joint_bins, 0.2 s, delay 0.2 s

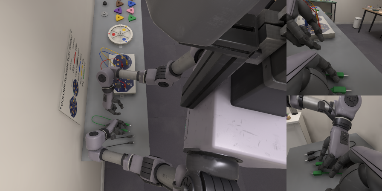R joints 14 1 64 -140 99 122, 359 -69 868, -61 7 -79, 30 94 -15, 11, tips 15 28 125, 22 65 125, 5 44 74, -11 40 66, -27 38 59. L joints 10 -4 60 -147 94 115, 313 27 818, -62 -2 -78, -22 96 15, 10, tips 14 -29 124, 22 -64 126, 5 -43 74, -11 -40 66, -27 -38 60. Torso joints 585. Base. Camera 214 196 1812, 3 -38 -92, -98 -21 6

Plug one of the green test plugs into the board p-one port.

128 128 128 128 128 128 28 128 128 128 128 128 128 128 128 128 128 128 128 128 128 128 128 128 128 128 128 128 25 128 127 128 128 129 128 128 128 128 128 128 128 128 128 128 128 128 128 128
